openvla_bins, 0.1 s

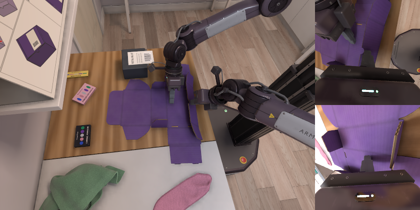R 61 -21 752, -2 85 52, -5 -52 85, 0. L 149 -11 707, -42 16 89, 91 5 42, 0. Base. Camera 668, 4 -46 -88

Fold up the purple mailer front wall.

128 128 128 128 128 128 1 133 127 113 125 132 126 56 128 128 128
